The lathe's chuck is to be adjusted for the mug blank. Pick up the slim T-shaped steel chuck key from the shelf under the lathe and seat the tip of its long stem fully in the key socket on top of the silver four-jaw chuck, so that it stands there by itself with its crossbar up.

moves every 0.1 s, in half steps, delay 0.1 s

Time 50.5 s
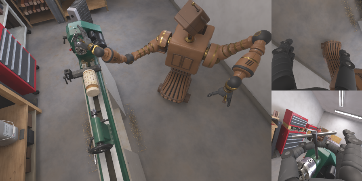C560 R373692483420481557558453566003t500486629i523578645m500507631r477579645e469765484 L643767378500600500411500545126t500576645i523426647m500426647r477426647e693682442

R464518544472512511500
R470524538475510510500
R478524530480508507500
R482520523485506505500
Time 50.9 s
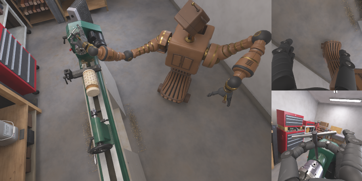C560 R365698493427489568568473568003t500486629i523578645m500507631r477579645e468755487 L643767378500600500411500545126t500576645i523426647m500426647r477426647e693682442

R488514515490504505500
R495510509493502502500
R499504504
hold
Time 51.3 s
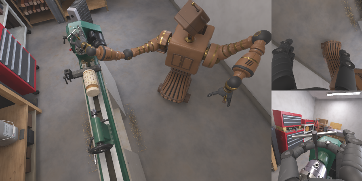C560 R363700495429491570570478568003t500486629i523578645m500507631r477579645e467753487 L643767378500600500411500545126t500576645i523426647m500426647r477426647e693682442

hold
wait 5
R504506500
R507512498
R507514498
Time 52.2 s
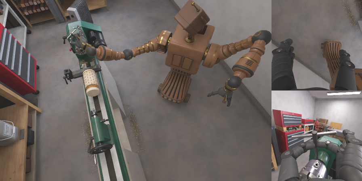C560 R363701495429491570569478568003t500486629i523578645m500507631r477579645e467754488 L643767378500600500411500545126t500576645i523426647m500426647r477426647e693682442

R507514498
R506512500
R504510501
R501508503
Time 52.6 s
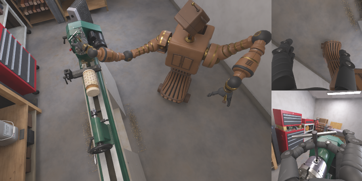C560 R365704494429491569569478568003t500486629i523578645m500507631r477579645e467759488 L643767378500600500411500545126t500576645i523426647m500426647r477426647e693682442

R500506500
R500504500
R501502498
R501500496
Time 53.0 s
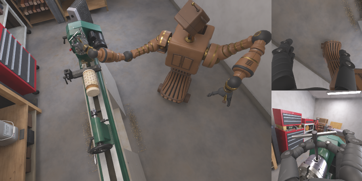C560 R365706494429491570569478568003t500486629i523578645m500507631r477579645e467761489 L643767378500600500411500545126t500576645i523426647m500426647r477426647e693682442

R502500494
R502500494
R503500493
R503500497496500499500
